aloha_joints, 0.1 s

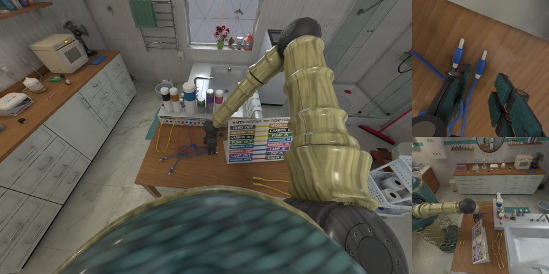R joints 110 28 24 114 84 35 -1, 606 -219 858, 0 -4 -100, -98 18 -1, 38. Torso joints 821. Base. Head -18 52. Camera 121 -24 1662, 59 -19 -79, -31 -95 0
[1.917, 0.490, 0.428, 1.995, 1.463, 0.603, -0.009, 0.34, 0.821, 0.000, 0.000, 0.000, -0.312, 0.908]

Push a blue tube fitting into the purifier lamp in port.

[1.875, 0.477, 0.431, 1.958, 1.450, 0.590, 0.005, 0.23, 0.821, 0.000, 0.000, 0.000, -0.311, 0.908]
